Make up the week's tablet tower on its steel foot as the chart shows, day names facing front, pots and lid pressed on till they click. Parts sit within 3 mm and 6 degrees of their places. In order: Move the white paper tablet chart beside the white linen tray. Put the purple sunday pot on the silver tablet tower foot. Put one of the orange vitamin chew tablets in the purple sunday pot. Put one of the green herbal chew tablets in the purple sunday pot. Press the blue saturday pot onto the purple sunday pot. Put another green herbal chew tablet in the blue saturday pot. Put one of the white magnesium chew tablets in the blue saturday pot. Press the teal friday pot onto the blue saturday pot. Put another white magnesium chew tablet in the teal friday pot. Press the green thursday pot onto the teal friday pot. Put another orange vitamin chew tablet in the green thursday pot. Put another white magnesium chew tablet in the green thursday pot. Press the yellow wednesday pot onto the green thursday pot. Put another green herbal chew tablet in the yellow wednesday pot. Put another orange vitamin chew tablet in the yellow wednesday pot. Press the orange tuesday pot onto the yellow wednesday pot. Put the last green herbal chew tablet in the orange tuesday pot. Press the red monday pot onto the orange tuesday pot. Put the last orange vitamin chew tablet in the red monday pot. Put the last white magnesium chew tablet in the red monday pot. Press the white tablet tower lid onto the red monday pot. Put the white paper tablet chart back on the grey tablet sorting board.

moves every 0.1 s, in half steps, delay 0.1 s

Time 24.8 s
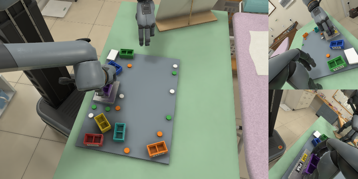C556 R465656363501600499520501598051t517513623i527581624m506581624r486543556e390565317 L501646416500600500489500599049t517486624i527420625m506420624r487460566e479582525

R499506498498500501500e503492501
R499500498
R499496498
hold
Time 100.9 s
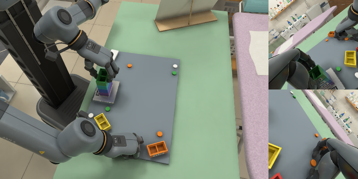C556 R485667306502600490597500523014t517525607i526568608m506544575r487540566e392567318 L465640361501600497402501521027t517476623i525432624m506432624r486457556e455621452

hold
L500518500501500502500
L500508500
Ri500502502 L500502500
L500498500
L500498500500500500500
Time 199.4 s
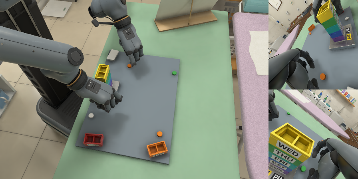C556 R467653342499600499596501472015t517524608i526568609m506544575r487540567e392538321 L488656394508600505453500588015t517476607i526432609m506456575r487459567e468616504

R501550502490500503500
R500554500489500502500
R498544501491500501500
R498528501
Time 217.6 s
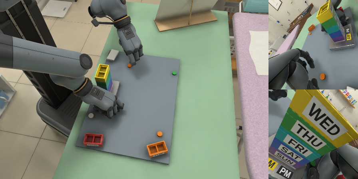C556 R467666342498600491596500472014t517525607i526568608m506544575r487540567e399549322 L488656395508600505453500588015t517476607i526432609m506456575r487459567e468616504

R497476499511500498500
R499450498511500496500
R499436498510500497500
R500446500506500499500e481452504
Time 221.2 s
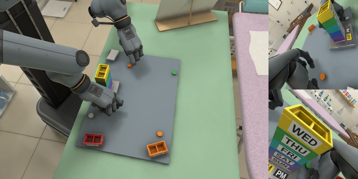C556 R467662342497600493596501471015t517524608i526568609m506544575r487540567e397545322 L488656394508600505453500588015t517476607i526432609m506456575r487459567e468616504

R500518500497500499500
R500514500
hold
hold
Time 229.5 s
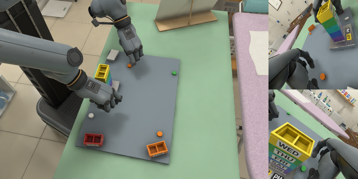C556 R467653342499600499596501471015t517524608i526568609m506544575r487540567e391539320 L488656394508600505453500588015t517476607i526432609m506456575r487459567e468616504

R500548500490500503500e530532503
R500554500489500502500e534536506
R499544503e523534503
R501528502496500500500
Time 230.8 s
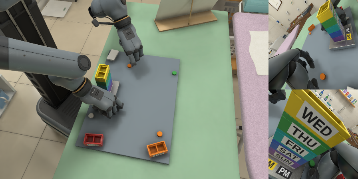C556 R467664342498600495596500472015t517524608i526568609m506544575r487540567e396547321 L489656394508600505453500588015t517476607i526432609m506456575r487459567e468616504

R498446501
R498464501503500501500
R502482499
R502494499
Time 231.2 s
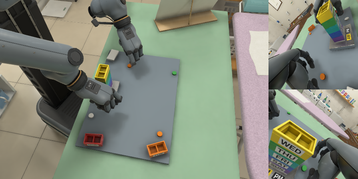C556 R467653343500600500596500471015t517524608i526568609m506544575r487540567e391539320 L488656394508600505453500588015t517476607i526432609m506456575r487459567e468616504

hold
hold
R498516501496500500500
R498536501491500501500
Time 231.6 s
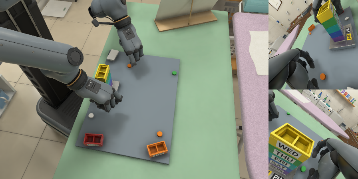C556 R467653342499600500596501471015t517524608i526568609m506544575r487540567e391538321 L488656394508600505453500588015t517476607i526432609m506456575r487459567e468616504

R500550500489500502500
R501554502490500503500
R500544500492500502500
R501530502
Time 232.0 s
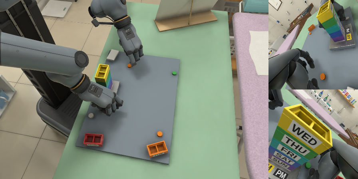C556 R467662342498600493596500471015t517524608i526568609m506544575r487540567e396546321 L488656394508600505453500588015t517476607i526432609m506456575r487459567e468616504

R500518500497500499500
R498514501
hold
hold
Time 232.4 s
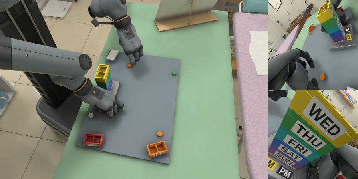C556 R467666342498600491596499472015t517525607i526568609m506544575r487540567e398550321 L488656394508600505453500588015t517476607i526432609m506456575r487459567e468616504

hold
R497494499504500500500
R497476499511500498500
R499452498512500497500e476456498
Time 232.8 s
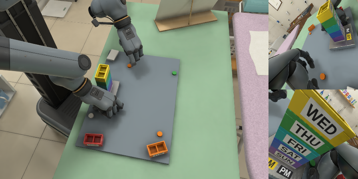C556 R467665342498600493596500472015t517524608i526568609m506544575r487540567e397549321 L488656394508600505453500588015t517476607i526432609m506456575r487459567e468616504

R499438498512500497500
R500444500
R500462500
R500482500
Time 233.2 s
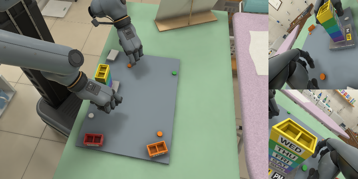C556 R467654342500600500596500471015t517524608i526568609m506544575r487540567e392540320 L488656394508600505453500588015t517476607i526432609m506456575r487459567e468616504

hold
hold
hold
R501516502497500502500
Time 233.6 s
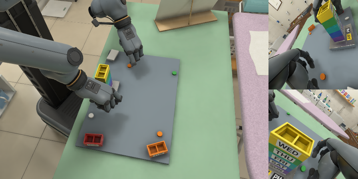C556 R467653342500600500596500471015t517524608i526568609m506544575r487540567e391538321 L488656394508600505453500588015t517476607i526432609m506456575r487459567e468616504

R501534502492500502500
R499550503490500503500
R500554500490500503500
R501544502491500501500
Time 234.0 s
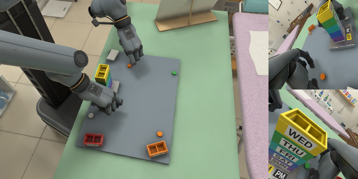C556 R467661342497600495596501472015t517524608i526568609m506544575r487540567e395543321 L488656394508600505453500588015t517476607i526432609m506456575r487459567e468616504

R498528501
R498518501497500499500
R500514500
hold
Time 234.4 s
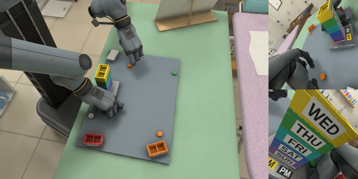C556 R467666342498600491596500472015t517524608i526568609m506544575r487540567e398549321 L488656394508600505453500588015t517476607i526432609m506456575r487459567e468616504

hold
R498508501
hold
R498506501501500502500
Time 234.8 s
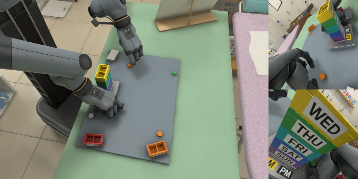C556 R467666342498600491596499472014t517525607i526568608m506544575r487540567e398549321 L488656394508600505453500588015t517476607i526432609m506456575r487459567e468616504

R497494499507500500500
R499476498511500498500
R501450497512500497500
R499436498510500497500e475446501
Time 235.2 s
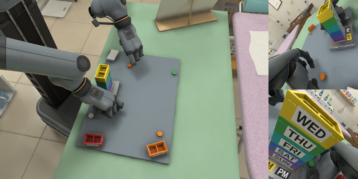C556 R467663342498600496596501472015t517524608i526568609m506544575r487540567e396547321 L489656394508600505453500588015t517476607i526432609m506456575r487459567e468616504

R498446501506500499500e481454504
R499464503e489470504
R502482499e495484503
Re501494502
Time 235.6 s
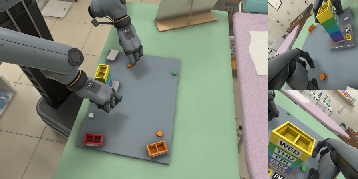C556 R467653343499600500596501472015t517524608i526568609m506544575r487540567e392539321 L488656395508600505453500588015t517476607i526432609m506456575r487459567e468616504

hold
hold
R498500501
hold
R500510500497500499500
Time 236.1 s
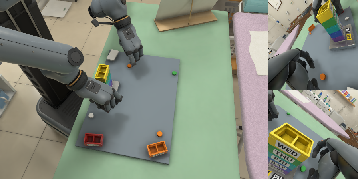C556 R467653342499600500596501472015t517524608i526568609m506544575r487540567e392538321 L488656394508600505453500588015t517476607i526432609m506456575r487459567e468616504

R500526500494500501500
R499540503489500502500
R499552503489500502500
R499550503491500501500
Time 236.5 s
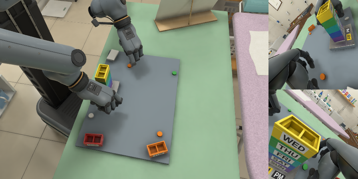C556 R467658342498600496596500472015t517524608i526568609m506544575r487540567e394542321 L488656394508600505453500588015t517476607i526432609m506456575r487459567e468616504

R501536502493500500500
R500524500496500500500
R498516501
R498510501
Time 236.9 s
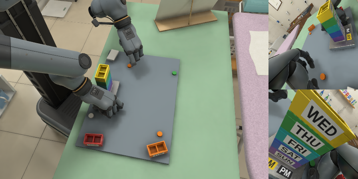C556 R467666342498600491596500472015t517524608i526568609m506544575r487540567e398549321 L488656394508600505453500588015t517476607i526432609m506456575r487459567e468616504

hold
hold
R497494499505500501500
R497476499511500498500
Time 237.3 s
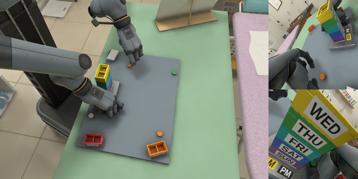C556 R467666342498600491596499472014t517525607i526568608m506544575r487540567e398549321 L488656394508600505453500588015t517476607i526432609m506456575r487459567e468616504

R501452497512500497500
R499436498511500498500e476446503
R498444501506500499500e485452506
R501462502e489470504
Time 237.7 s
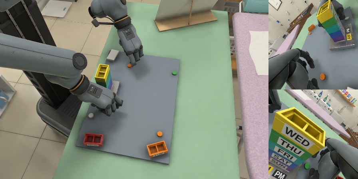C556 R467658342499600499596500471015t517524608i526568609m506544575r487540567e393542321 L488656394508600505453500588015t517476607i526432609m506456575r487459567e468616504

R503482501e494486501
R500496500e498494501
hold
hold
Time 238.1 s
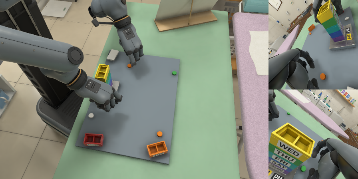C556 R467653342499600499596500471015t517524608i526568609m506544575r487540567e392538321 L489656394508600505453500588015t517476607i526432609m506456575r487459567e468616504

R500516500497500502500
R501536502492500502500
R501550502491500501500
R500554500491500501500
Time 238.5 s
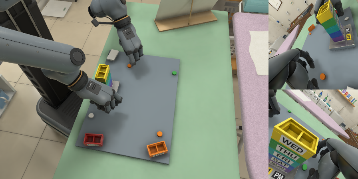C556 R467656342498600497596501472015t517524608i526568609m506544575r487540567e394540321 L488656394508600505453500588015t517476607i526432609m506456575r487459567e468616504

R500544500492500502500
R501528502
R500518500497500499500
R498514501
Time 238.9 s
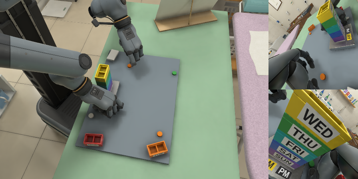C556 R467666342497600492596500472015t517524608i526568609m506544575r487540567e398548321 L488656394508600505453500588015t517476607i526432609m506456575r487459567e468616504

R497510499
hold
hold
R497494499504500500500
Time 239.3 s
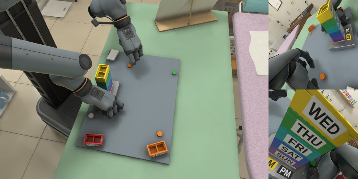C556 R467666342498600491596499472015t517525607i526568608m506544575r487540567e399549321 L488656395508600505453500588015t517476607i526432609m506456575r487459567e468616504

R497476499511500498500
R501452497512500497500
R499436498511500498500
R498444501
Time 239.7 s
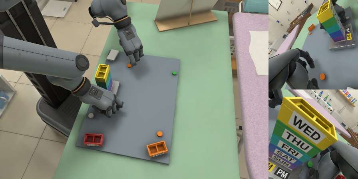C556 R467662342499600497596500471015t517524608i526568609m506544575r487540567e395545320 L489656394508600505453500588015t517476607i526432609m506456575r487459567e468616504

R501462502
R500484500
R500496500
hold
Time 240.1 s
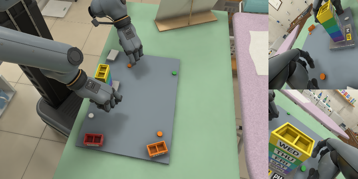C556 R467653342499600500596501471015t517524608i526568609m506544575r487540567e391538321 L488656394508600505453500588015t517476607i526432609m506456575r487459567e468616504

hold
R500516500496500500500e513506502
R503534501491500501500
R503548501490500503500
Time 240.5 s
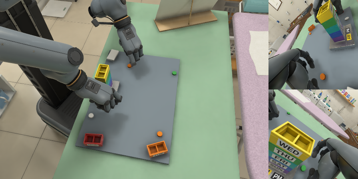C556 R467654342499600499596500472015t517524608i526568609m506544575r487540567e393539321 L488656394508600505453500588015t517476607i526432609m506456575r487459567e468616504

R503554501492500502500
R500544500493500500500
R498530501495500499500
R498518501497500499500
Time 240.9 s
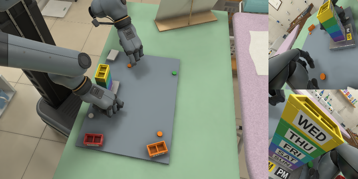C556 R467664342498600492596500472015t517524608i526568609m506544575r487540567e398547321 L489656394508600505453500588015t517476607i526432609m506456575r487459567e468616504

R498514501498500501500
hold
hold
hold
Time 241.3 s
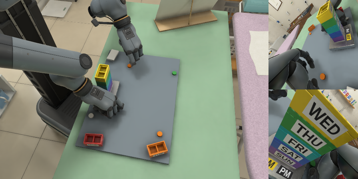C556 R467666342498600491596499472014t517525607i526568608m506544575r487540567e399549322 L488656395508600505453500588015t517476607i526432609m506456575r487459567e468616504

R499492498506500499500
R499476498511500498500
R501452497512500497500
R497438499511500498500
